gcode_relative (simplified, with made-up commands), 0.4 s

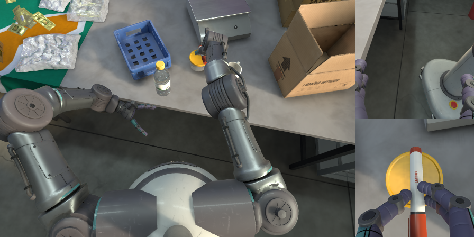R 559 -149 103, 54 3 -84, 6 -100 0, 7, tips 0 -8 96, 8 8 96, -8 13 97. L 307 69 85, -24 -78 -58, -95 30 -1, 83, tips 0 50 96, 8 -49 97, -8 -49 97. Camera 39 -5 696, 40 -4 -92, -9 -100 0

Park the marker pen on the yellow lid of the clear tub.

T1 G91 G1 X2.2 Y2.1 Z-8.1 A0.0 B0.0 C0.0 S5.9
T1 M100 (middle) 0.0 1.6 0.4
